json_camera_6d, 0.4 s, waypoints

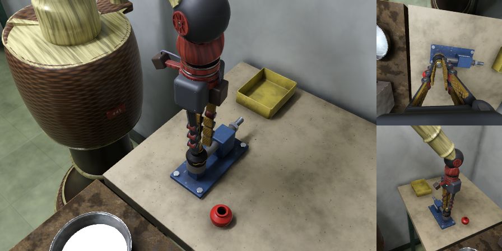R 20 30 701, 0 68 73, 51 -63 59, 18. Camera 665, 0 -68 -73
{"arm": {"position": [0.020, 0.030, 0.701], "rotation": [-0.862, -0.367, 0.349, 0.506, -0.630, 0.588], "gripper": 0.018}}

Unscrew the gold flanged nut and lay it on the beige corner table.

{"arm": {"position": [0.017, 0.028, 0.702], "rotation": [-0.919, 0.287, -0.272, -0.395, -0.672, 0.626], "gripper": 0.008}}
